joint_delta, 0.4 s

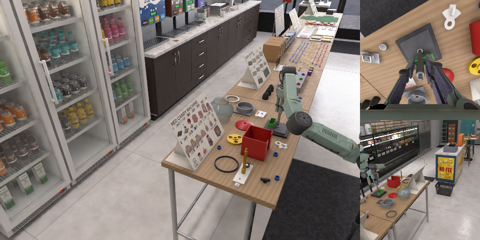R joints -16 110 71 82 72 110 133, 689 -250 158, 1 0 -100, 43 90 0, 26. Torso joints 567. Base. Camera 503 1302 998, 43 -73 -53, -87 -49 -3

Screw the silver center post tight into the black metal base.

R483547551505451450011500 T501 B500500500
